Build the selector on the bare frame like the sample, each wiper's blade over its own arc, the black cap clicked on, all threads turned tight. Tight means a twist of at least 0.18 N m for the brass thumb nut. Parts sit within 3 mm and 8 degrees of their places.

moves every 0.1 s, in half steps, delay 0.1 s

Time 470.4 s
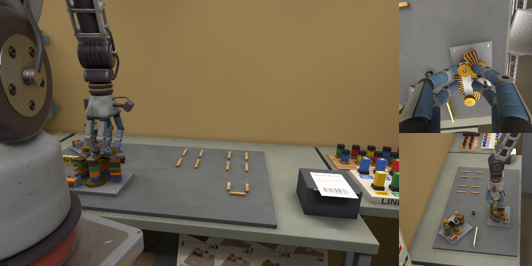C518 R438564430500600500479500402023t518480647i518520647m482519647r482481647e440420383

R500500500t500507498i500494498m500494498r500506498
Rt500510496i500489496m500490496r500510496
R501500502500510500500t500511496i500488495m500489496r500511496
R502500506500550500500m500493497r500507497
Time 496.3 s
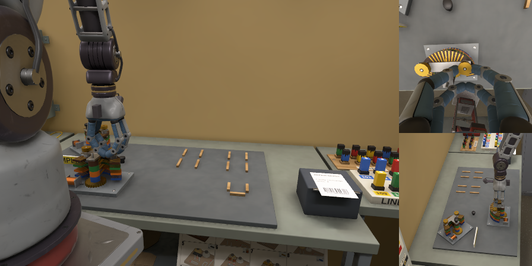C518 R441565424499600500598501482018t517482647i518517647m482505643r482495643e442419380

R498500504502516499500t501529485i499462478m500475484r500525484
R499500506500518500500i499462478
R500500500500500500500i499462478
Ri499463479
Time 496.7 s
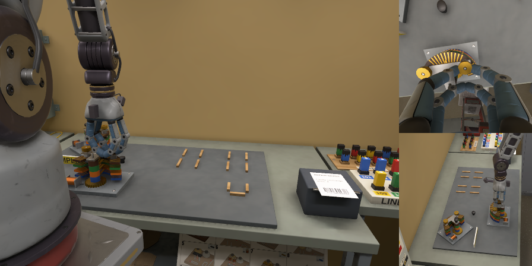C518 R440565424499600500596500472017t517483646i518516646m482505642r482495642e442419380

Rt501527486i499462478
hold
Ri499463478
Ri499463478
R500500500500500500500i499463478
Ri498463478
Ri498463478
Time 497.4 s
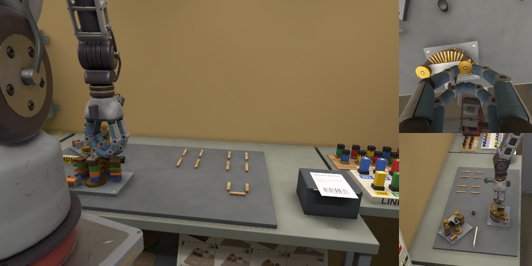C518 R440565423500600500597500475015t518485646i518516646m482505642r482495642e442419380

Ri498463478
Ri498463479
R502500503500498500500t501514494i499480491m500487493r500513493
R503500505500492500500t500499500i500499500m500501500r500499500
R503500505502490499500i500501500m500501500r500499500
Rm500502500r500498500
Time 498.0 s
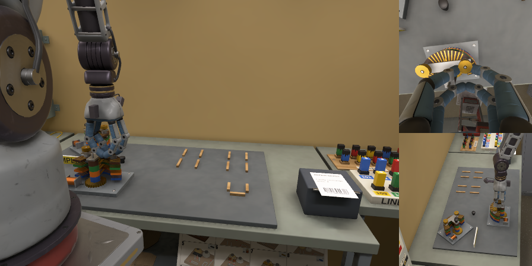C518 R441565423500600500598500478017t518484646i518517646m482506643r482494643e442419380

Rt500500499
Ri500500499m500501500r500499500
Rt500496499i500504499m500505500r500495500
Rt501493500i500506500m500512502r500488502
R501500502t501493501i500506500m500513503r500487503
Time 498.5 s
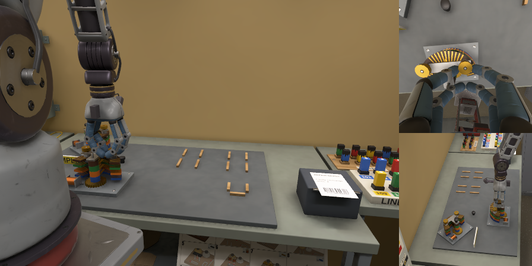C518 R441565424500600500598500480023t518481646i518520646m482509643r482491643e442419380

R503500505t501497501i500502501
R504500507498494501500t500501501i500498501m500501502r500498502
R508500505500468500500t500505500i500494500m500495501r500505501
R508500502501450502500t500509500i500491500m500491501r500509501
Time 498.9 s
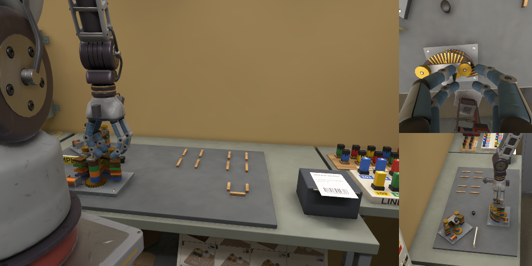C518 R441565425500600500598500482033t519475647i518524647m482521646r482479646e443419381

R504500500500464500500t500510500i500489500m500495500r500504500
R503500501500488500500t500499500i500495500m500495500r500505500
Rt500507497i500491496m500492497r500508497
Rt500517493i500477489m500478490r500522490
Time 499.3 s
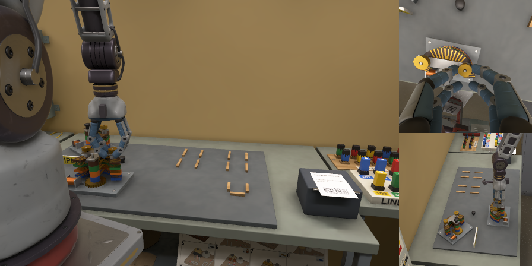C518 R442564425500600500600500506021t519480648i518518648m482513647r482486647e443419381

Rt500528487i500467481m500469481r500531481
R500500500500504500500t500529486i500464479m500472481r500528482
R499500498500510500500i500463478m500472481r500528482
R497500499500514500500m500473482
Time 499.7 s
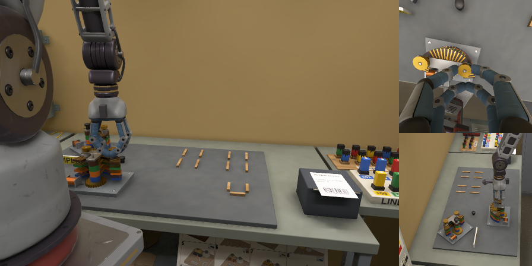C518 R442565425499600500600501504018t518482646i518516646m482505643r482495643e443419381

R497500499500516500500t500528486
R499500498499516498500
R499500498499516498500
R498500497500516500500
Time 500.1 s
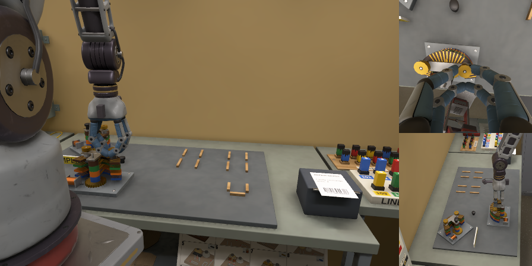C518 R442565425500600500600500495018t518482646i518515646m482505643r482495643e443419381

R497500495500518500500
R497500495500518500500
R497500495498516501500
R497500495497516499500
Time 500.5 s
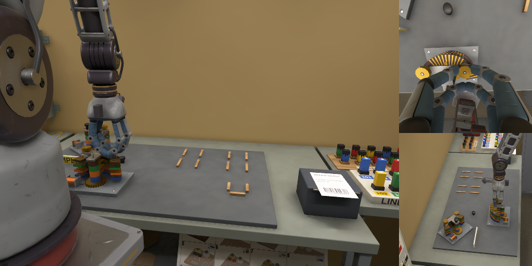C518 R442565426500600501598501481016t519483646i518515646m482505643r482495643e443419381

R502500499500496500500
hold
hold
hold
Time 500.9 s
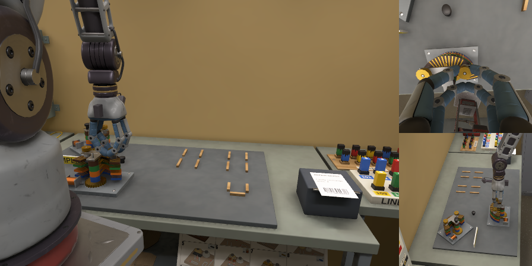C518 R442565426499600501598501482015t519484646i518514646m482505643r482495643e443419381

hold
hold
R500500500
hold
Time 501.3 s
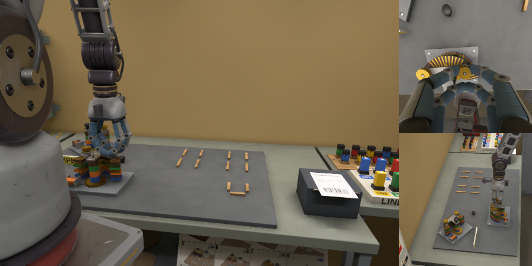C518 R442565426499600501598501482014t519484646i518514646m482505643r482495643e443419381

hold
hold
Rt500524488i500467480m500474483r500526483
R500500496500494500500t500512495i500483492m500486493r500513493
